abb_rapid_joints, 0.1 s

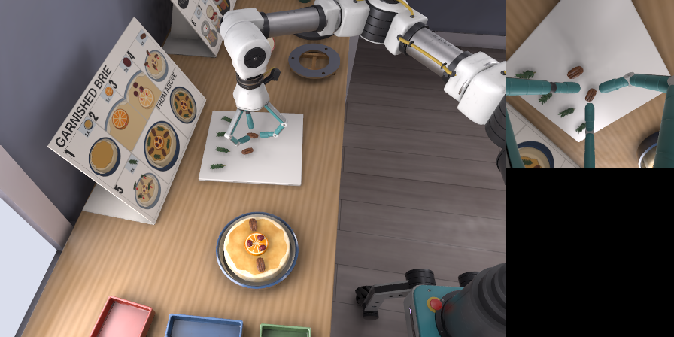R joints 106 58 -82 85 -90 99 98, 633 -322 34, 0 1 -100, -33 94 1, 31, tips 0 -22 168, 19 11 167, -19 11 168. Torso joints 160. Camera 548 341 841, 8 -58 -81, -100 -8 -5
MoveAbsJ [106.3,57.7,-81.6,84.9,-90.3,98.8,97.8], vmax, fine, tool0;
g_MoveTo 31.3;
Set_thumb [0.0,-22.2,167.6];
Set_index [18.9,11.0,167.5];
Set_middle [-19.2,11.0,167.6];
Set_torso [159.8];

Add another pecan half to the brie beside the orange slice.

MoveAbsJ [105.1,59.9,-81.7,83.3,-91.3,97.7,92.7], vmax, fine, tool0;
g_MoveTo 31.0;
Set_thumb [0.0,-21.8,167.8];
Set_index [18.4,10.6,167.4];
Set_middle [-19.6,10.8,167.5];
